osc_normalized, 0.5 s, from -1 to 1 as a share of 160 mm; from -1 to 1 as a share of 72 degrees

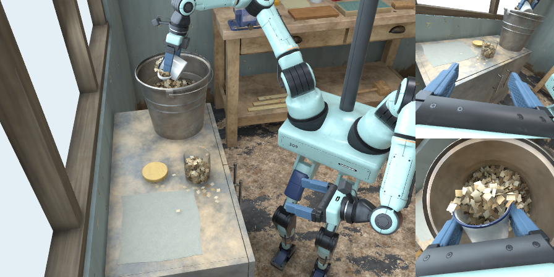R 182 -578 1070, 26 -15 -96, -90 -39 -18, 81. L 399 52 961, 3 -98 -21, -100 -3 -1, 94. Camera 1086 274 1748, -61 -47 -64, -59 81 -3

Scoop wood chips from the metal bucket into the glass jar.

[0.007, -0.002, 0.009, 0.000, 0.000, 0.000, -0.52, -0.001, -0.002, 0.000, 0.000, 0.000, 0.000, -1.00]
